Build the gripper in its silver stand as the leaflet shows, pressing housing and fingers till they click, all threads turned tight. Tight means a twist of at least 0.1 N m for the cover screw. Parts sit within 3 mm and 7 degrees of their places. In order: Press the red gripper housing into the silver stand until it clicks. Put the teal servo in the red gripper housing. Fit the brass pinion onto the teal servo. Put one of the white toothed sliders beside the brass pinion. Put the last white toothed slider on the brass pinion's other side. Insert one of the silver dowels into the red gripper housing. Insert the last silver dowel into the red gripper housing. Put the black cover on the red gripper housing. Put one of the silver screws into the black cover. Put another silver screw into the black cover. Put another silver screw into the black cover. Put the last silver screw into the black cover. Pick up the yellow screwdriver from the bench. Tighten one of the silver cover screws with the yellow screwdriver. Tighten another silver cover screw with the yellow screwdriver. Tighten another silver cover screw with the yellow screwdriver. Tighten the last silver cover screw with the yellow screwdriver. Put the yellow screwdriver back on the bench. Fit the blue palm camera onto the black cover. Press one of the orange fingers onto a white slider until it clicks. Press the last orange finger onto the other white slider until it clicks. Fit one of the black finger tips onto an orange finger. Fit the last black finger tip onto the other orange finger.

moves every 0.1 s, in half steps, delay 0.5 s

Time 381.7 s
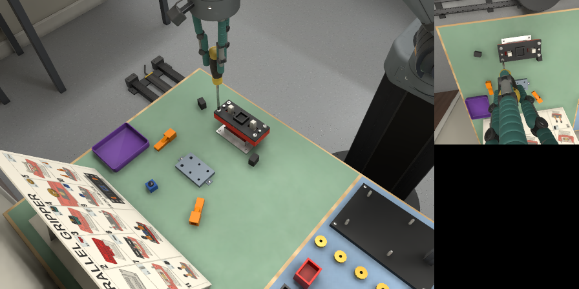C554 R494639404500600500600500499030e548553387

R501500502500380500500
R501500502500382500500
R501500502500382500500
R500498500500380500500
R498498501500380500500
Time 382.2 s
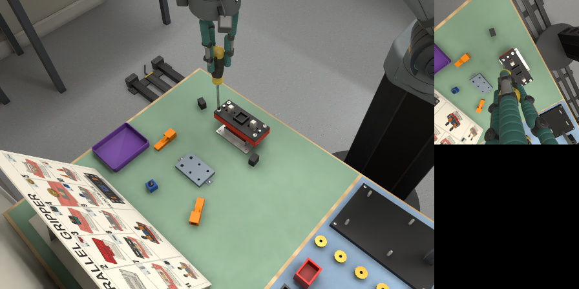C554 R494639404500600500547500589030e548551388

R499500503500380500500
R501500502500380500500
R500500500500382500500
R498500501500382500500
R498502501500380500500e495500504
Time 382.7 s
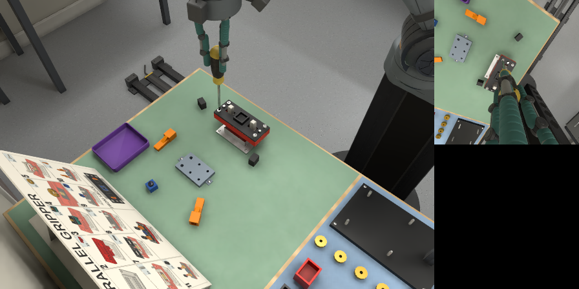C554 R494639404500600500442500581030e548548389

R498504501500398500500
R501506497500480500500
R502508499500568500500
R503504501499612498500
R503504501499622498500
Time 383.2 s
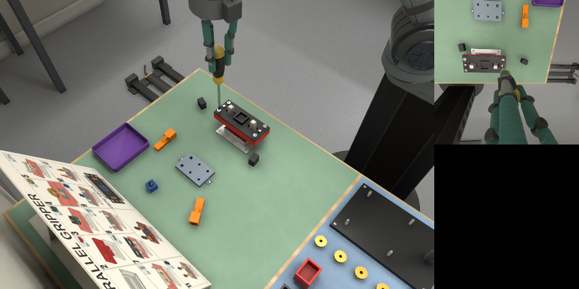C554 R494639404500600500401500484030e547546391

R502504499501622497500
R502504499501622497500
R502504499499622498500
R502504499499622498500
R501504497499622498500
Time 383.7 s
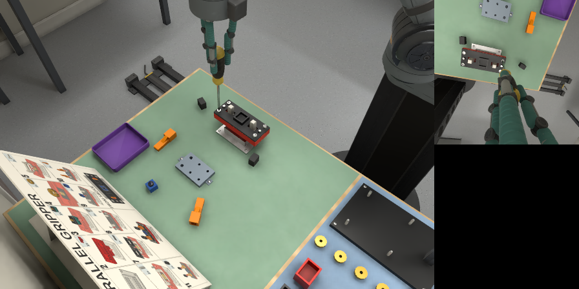C554 R494640404499600499401499487030e547546391

R501504497499622498500
R501504497497624499500e501518493
R499504498497622499500
R500504496499622498500
R498504496500622500500
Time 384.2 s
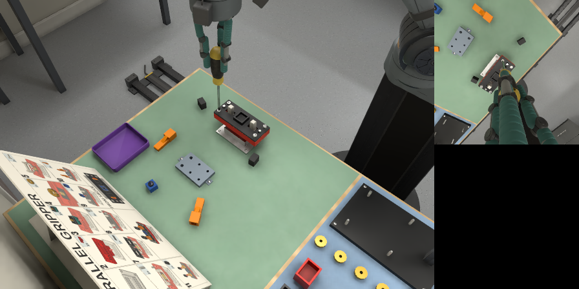C554 R494640404499600500445499584030e548548389

R499504498498622501500
R499504498498622501500
R497504499498622501500
R497504499500622500500
R497504499500622500500
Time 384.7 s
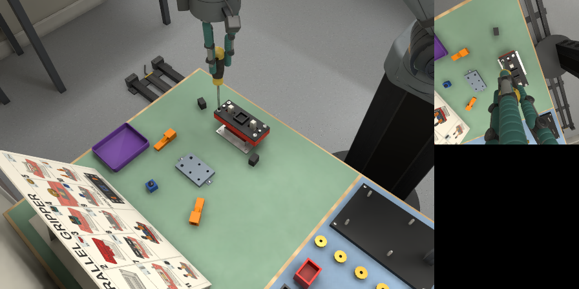C554 R494640404500600501552499586030e548551388

R497504499500622500500
R498504501500622500500
R498504501500614500500
R498504501500574500500
hold
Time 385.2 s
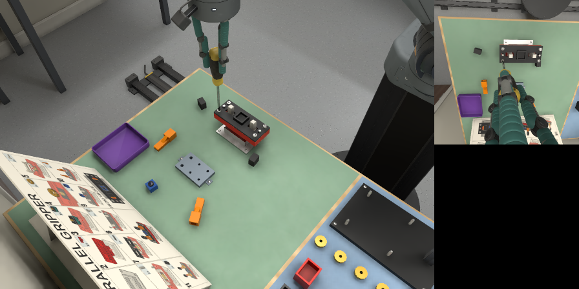C554 R494640404501600501600499491030e548554387

hold
hold
R500500500501496502500
R500496500501484502500
R500494500500444500500
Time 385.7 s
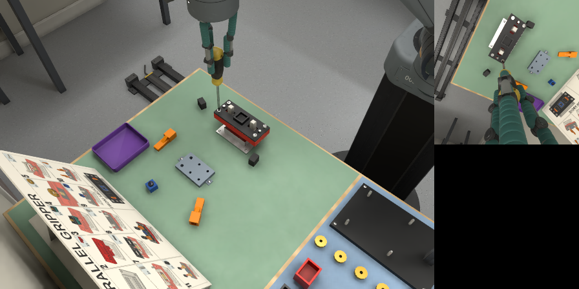C554 R493640404501600500549500413030e547556387

R500496500500404500500
R500498500498384501500e503496501
R502500499498382501500
R502500499501382502500
R500500500501380502500
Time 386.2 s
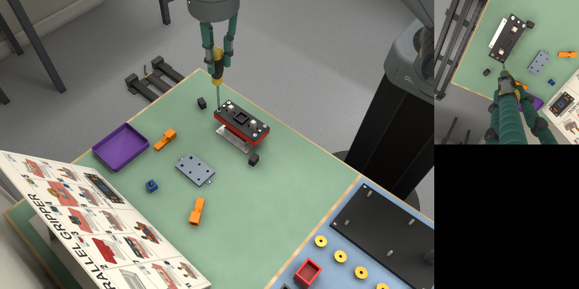C554 R493640404501600500556500417030e548555387

R500498500500380500500
R500500500498380501500
R503500501498382501500
R501500502500382500500
R500500500500380500500
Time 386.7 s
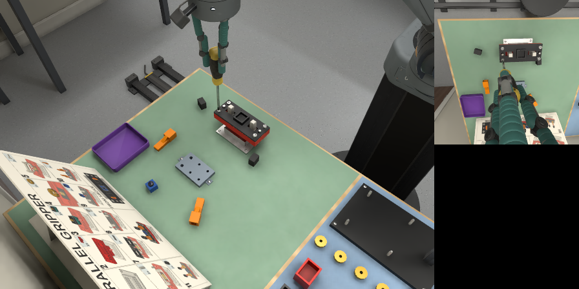C554 R494639404500600501600500509030e548553387

R500500500500380500500
R503500501500380500500
R503500501500382500500
R501498502500382500500
R499500503500380500500
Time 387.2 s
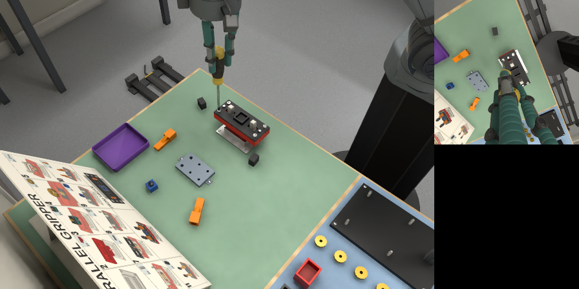C554 R494639404500600500537500593030e548550388

R499500503500380500500e497500503
R498500501500382500500
R500498500500382500500
R500500500500380500500
R498502501500380500500
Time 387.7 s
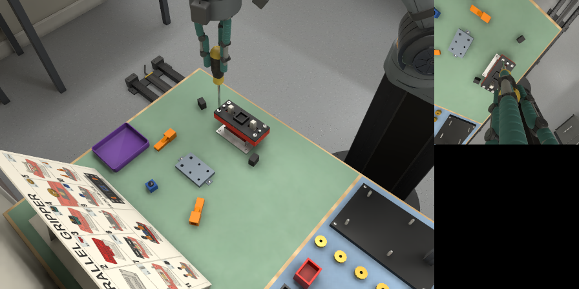C554 R494639404500600500433500574030e548548390

R498506501500398500500
R500508500500480500500
R500510500500568500500
R500510500500612500500
R500510500502622499500
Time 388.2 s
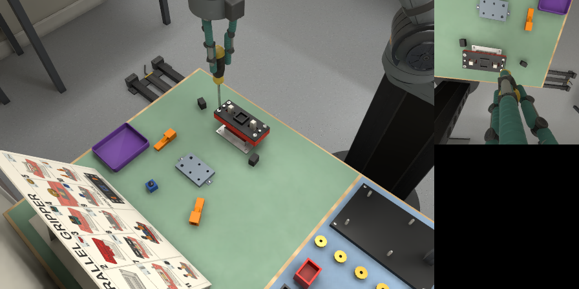C554 R494639404501600500404501473030e547547391

R500510500502624499500
R500510500502624499500
R500510500500624500500
R500510500499624498500
R500510500501624497500e502516488
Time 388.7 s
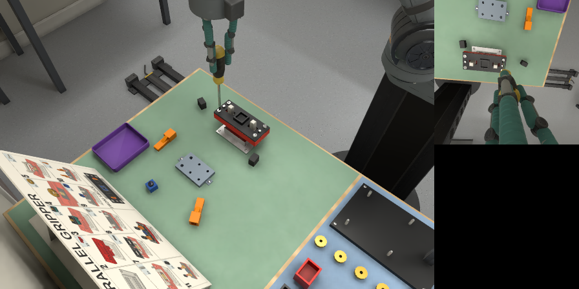C554 R494639404500600499400500498030e547546392

R499510498501622497500
R501510497502622499500
R502510499502624499500
R500510500499624498500
R500510500499624498500
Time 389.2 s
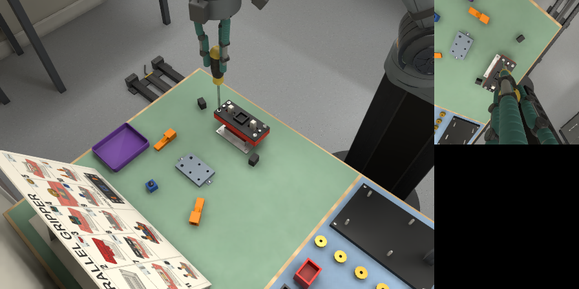C554 R494639404500600499455501589030e548548390

R499510498499624498500
R501510497499624498500
R499510498499622498500
R499510498499622498500
R499510498499624498500
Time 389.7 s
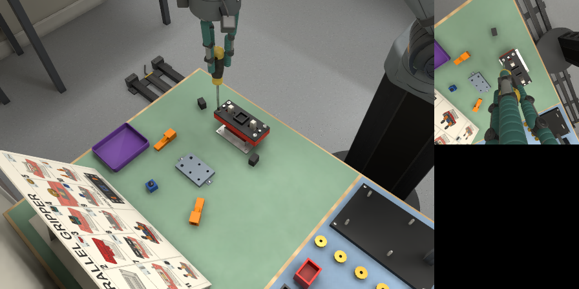C554 R494639404500600500561500580030e548551388

R499510498497624499500e499522498
R500510500497624499500
R499510498500616500500
R499510498500574500500
hold
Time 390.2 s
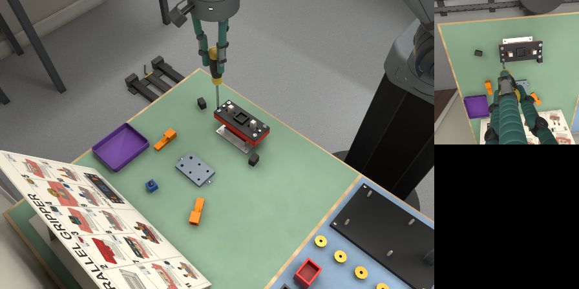C554 R493639404500600501598500481030e548553387

hold
hold
R502498499498496501500
R503488503498484501500
R502486504498446501500
